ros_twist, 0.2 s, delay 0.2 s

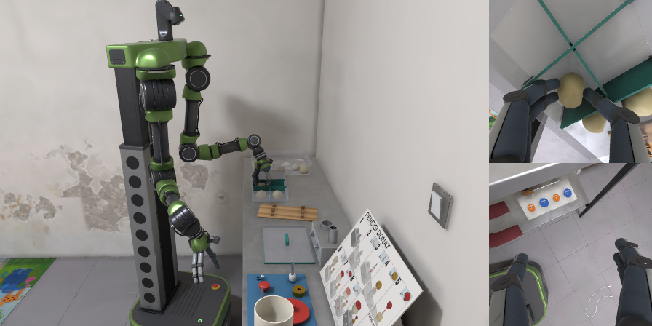R 321 -439 803, 32 -28 -91, -16 -96 24, 126, tips 0 -75 146, 12 74 147, -12 74 147. L 386 292 841, -5 -1 -100, 86 -51 -4, 35, tips 0 28 146, 12 -24 147, -12 -25 147. Base. Camera 717 -1535 1672, -21 91 -36, 98 22 -1

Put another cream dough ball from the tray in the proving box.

right_twist: {linear: {x: 0.000, y: 0.000, z: 0.000}, angular: {x: 0.00, y: 0.00, z: 0.00}}
right_gripper: {position: 0.126}
right_thumb: {thumb_x: 0.000, thumb_y: 0.000, thumb_z: 0.000}
right_index: {index_x: 0.000, index_y: 0.000, index_z: 0.000}
right_middle: {middle_x: 0.000, middle_y: 0.000, middle_z: 0.000}
left_twist: {linear: {x: 0.000, y: 0.000, z: 0.058}, angular: {x: 0.00, y: 0.00, z: 0.00}}
left_gripper: {position: 0.048}
left_thumb: {thumb_x: 0.000, thumb_y: 0.044, thumb_z: 0.002}
left_index: {index_x: 0.000, index_y: -0.052, index_z: 0.002}
left_middle: {middle_x: 0.000, middle_y: -0.045, middle_z: 0.000}
cmd_vel: {linear: {x: 0.000, y: 0.000}, angular: {z: 0.00}}
